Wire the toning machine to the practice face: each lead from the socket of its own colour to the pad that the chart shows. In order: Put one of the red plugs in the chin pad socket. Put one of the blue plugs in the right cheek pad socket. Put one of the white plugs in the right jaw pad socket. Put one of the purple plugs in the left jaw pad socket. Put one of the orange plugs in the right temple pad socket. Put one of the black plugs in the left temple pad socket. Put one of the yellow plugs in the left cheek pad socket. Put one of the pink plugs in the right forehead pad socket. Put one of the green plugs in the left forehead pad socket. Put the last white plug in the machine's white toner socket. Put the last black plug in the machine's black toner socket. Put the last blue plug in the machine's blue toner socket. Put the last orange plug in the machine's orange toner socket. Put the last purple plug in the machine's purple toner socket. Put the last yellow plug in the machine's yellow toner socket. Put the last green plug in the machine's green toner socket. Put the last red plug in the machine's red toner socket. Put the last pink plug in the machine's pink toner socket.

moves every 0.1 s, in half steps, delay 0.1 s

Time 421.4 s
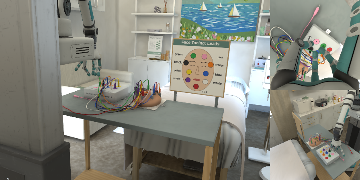C515 R430576600500600501570499572023t500481646i612463629m511516647r489516646l387463629e428437529

R423534395500512500500
R424546400500510500500
R427556402499510501500
R433564408499508501500
R439568416499506501500
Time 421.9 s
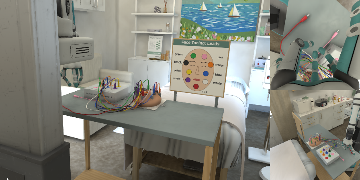C515 R409588573500600500577499564023t500481646i612463629m511516647r489516646l387463629e416435527

R453556436500504500500
R471538458
R487518479
hold
hold
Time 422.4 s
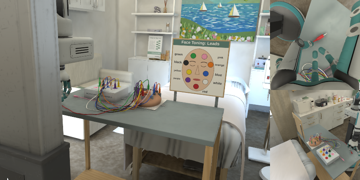C515 R400599560501600500579499562023t500481646i612463629m511516647r489516646l387463629e409440529

hold
hold
hold
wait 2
R490510510
R482524519
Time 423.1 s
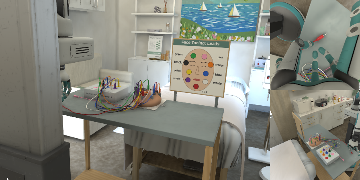C515 R400599561501600500579500562023t500481646i612463629m511516647r489516646l387463629e408441529

R482536516
R489540509
R496532501
R500518500
R501508499
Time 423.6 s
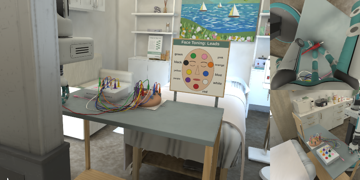C515 R396609565501600500578500562022t500481646i612463629m511515646r489516646l387463629e406449533

hold
hold
Rt500503500m498497500r502497500
Rt500504500m497496500r502496500
Rt500504500r503496500
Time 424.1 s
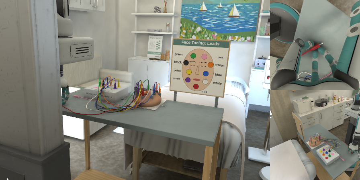C515 R396609565500600500578500562017t500483646i612463629m510514646r490514646l387463629e406450533

R501502496t500504500m497496500r503496500
Rt500504500m497496500r503496500
Rt500502500m497496500r503496500
Rt500502499m499498499r501499499l501500501
Rt500505497i499501502m498497497r503497497l504501504
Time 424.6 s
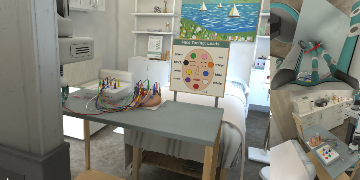C515 R396609565501600501578499562010t500486647i612463629m507510647r492510647l387463629e406449533

Rt500507495i496502504m497496496r503496496l506502505
Rt500507497i494502505m497495497r504495497l506502505
Rt500506497i494502505l506502505
Ri494502505r503495498l506502505
Ri494502505l506502505
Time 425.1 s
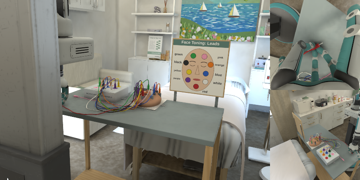C515 R396609565500600500578499562009t500487646i606466635m507510646r493510646l395466636e406450533

Ri494502504l506502504
Ri494502504
R501498496t500507497i493502504m496495497r503495497
R501490496t500507496i493502504l504502502
R503470497i493502504m496494496l505502503
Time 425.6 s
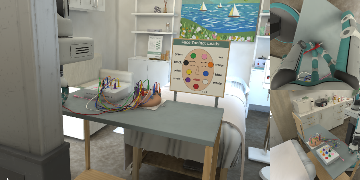C515 R396608565501600500578499562009t500487646i596469642m507510646r493510646l403468641e406449533

R504444501500496500500i493502504l506502503
R513432515497476497500
R525432535494450494500r504494496l504501502
R535436553493428490500
R539440563493414487500
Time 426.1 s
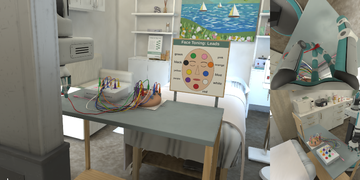C515 R401592572505600498553499585009t500487646i589471645m507510646r493510646l409470644e410439528

R544442564493408485500
R545442566497406483500
R545442566501406484500
R544442564504408484500
R539458554504418484500
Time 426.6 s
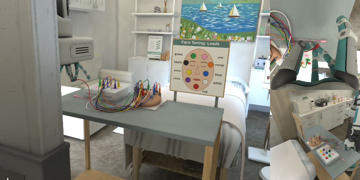C515 R414576592519598508462500592009t500487646i589471645m507510646r493510646l410471645e415434526

R531486543505436489500
R522522532504458493500
R514558517503480497500
R507574507501494499500
R503562503
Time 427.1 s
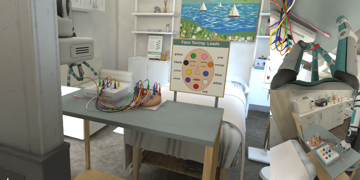C515 R419585599520597515438501579009t500487646i589471646m507510646r493510646l410471645e416441531

R501538499
hold
hold
hold
R501498499
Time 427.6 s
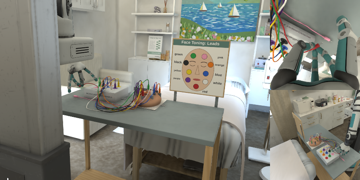C515 R419590599521597516439500579009t500487646i589471646m507510646r493510646l410471645e416445533

R503504500m497496497r503495497l501500500
R507516501t500506497m498496498r502496498
R510522501i501500499l499500500
R508520500t500505498i502499498l498499499
R506514500i504499498m498496498r502496498l497499498
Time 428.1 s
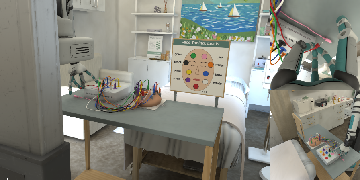C515 R420595600521597516439500579009t500487647i590471644m508510646r493510646l409470645e416448535

R503516500i504499498m498497498l497499498
R504520501i504499498r501497498l496499498
R506518503r500498499
R504510501t500505497i503499499l497499499
hold
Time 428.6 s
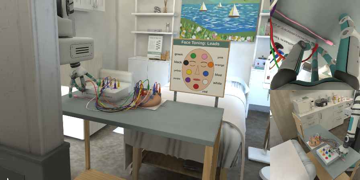C515 R421599601521597516439500579009t500488646i595469642m508511646r493509646l405469642e417452537

R503498497
hold
Ri501500499m498496498r501499499l499500499
hold
R497486494t500506497i500500499m496493496r502496498
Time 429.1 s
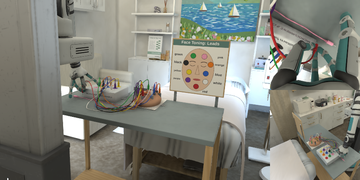C515 R421599601521597516439500579009t500488646i597469641m508511647r493509646l403469641e417452537

R490468487t500508495i497501501m494492495r503495497l503501501
R486434486i495501503l505502503
R487398488i495501503m495492495r504495497l505502503
R497388494500506500500l504501502
R509400503499514501500i497501501m495491495r504496497l503501501
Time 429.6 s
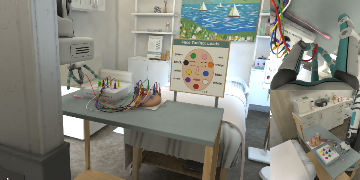C515 R419580599521596516440500580007t500488645i591470644m507510646r493508645l408470644e416437528

R527434521497536506500
R549470541495564511500
R565492554495586514500
R572498561496596516500
R573498559500598517500
